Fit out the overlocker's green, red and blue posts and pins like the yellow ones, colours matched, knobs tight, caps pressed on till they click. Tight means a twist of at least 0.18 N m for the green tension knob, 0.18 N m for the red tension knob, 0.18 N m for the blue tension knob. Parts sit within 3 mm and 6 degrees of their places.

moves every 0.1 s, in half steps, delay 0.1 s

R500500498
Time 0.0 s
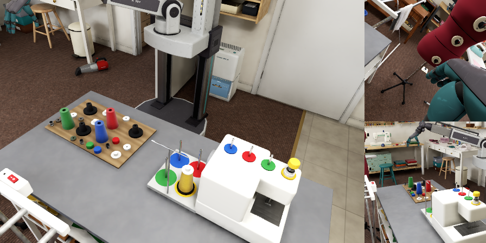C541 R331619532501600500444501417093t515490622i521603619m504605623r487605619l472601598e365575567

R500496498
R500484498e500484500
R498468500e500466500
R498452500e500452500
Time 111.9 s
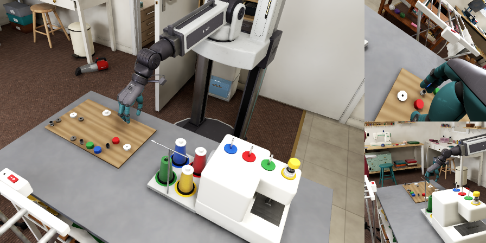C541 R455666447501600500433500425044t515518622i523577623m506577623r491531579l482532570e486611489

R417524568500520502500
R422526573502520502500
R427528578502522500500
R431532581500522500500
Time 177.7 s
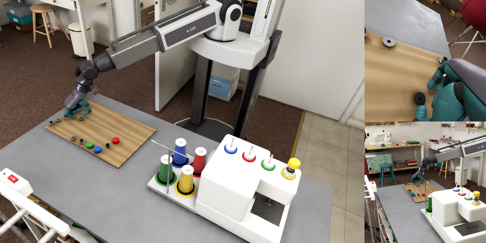C541 R394697475514599507413516452017t517523604i517573605m506536587r491532578l482532570e431636498

R500520500
R500512500
R500506500
hold
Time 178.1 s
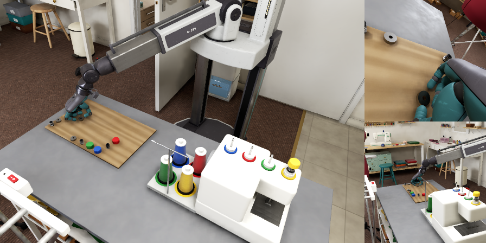C541 R394699475513599507413515452016t517523604i517572604m506536587r491532578l482532570e431638498

Ri499501502
Rt500501500i500500502
Rt500505500i500496501
hold
Ri500496501
Rt500503500i500496501
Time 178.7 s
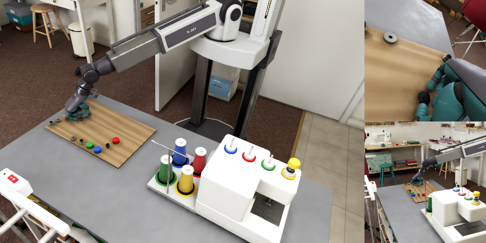C541 R394699475513599507413515452011t517527604i517569604m506536587r491532578l482532570e431638498

Ri500496501
Rt501502500i501496500
Rt501503500i501496500
Rt500498500i500495500
Rt500500499i500499499
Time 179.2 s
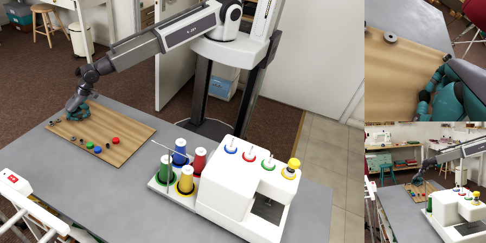C541 R394700475514599507413515452005t517529604i518563605m506536587r491532578l482532570e431638498

Rt500503498i500497498m500499497r501499496l501500498
Ri500499499m500498496l501499496
Rt500504499i500497499m500498496r500499496
R500496498m500498496r500499496l501499496
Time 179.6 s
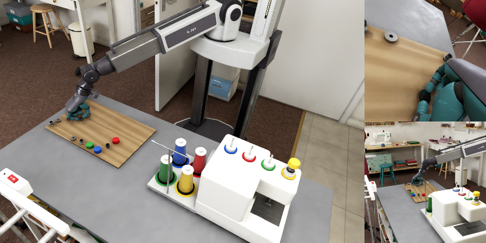C541 R394700475514599507413516452003t518530604i518563604m507535584r492531576l482531567e431638498

R500490498m500498496r500499496l501500496
R498484498i501496498m500499496r500499496
R498480500m500499496r500499496l501500497
R500476500m500499497r500499496
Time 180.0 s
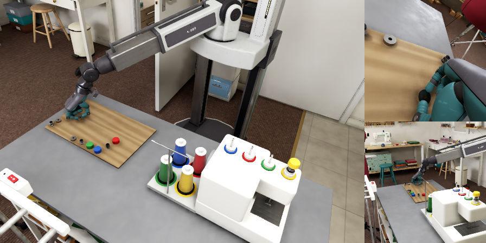C541 R394697475514599507413516452002t518531605i518563604m507533579r492530571l483531562e431636498

R500476500m500500497r500499496
R500484498
hold
Ri500497499m500500498r500500497
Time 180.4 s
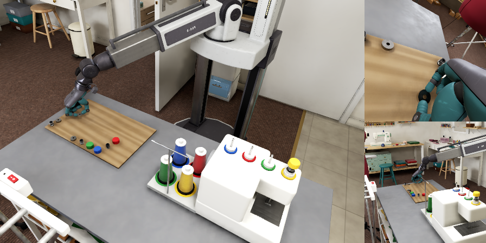C541 R394693475514599507413516452002t518531605i519562604m507533576r492529569l483531560e431632498

hold
R502498498t500503497i501496499
R515480491500496500500m500500498r500500497l501500500
R531458480500492500500l501500499
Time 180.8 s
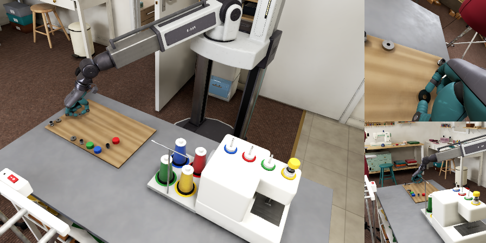C541 R395692474514599507414516452002t518531605i519563605m507533574r492529567l483531560e432631497

R555448468502486500500m500500498r500500497
R575446456502482500500
R586450448502480498500
R588454446500480498500
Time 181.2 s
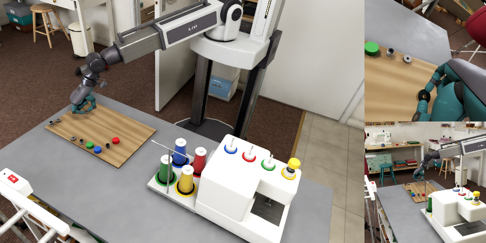C541 R410681466513599510420516442002t518531605i519563605m507533572r492529566l483531558e444621492

R590458445500482498500
R590460445500482498500
R592460445502480498500
R592462445502480498500
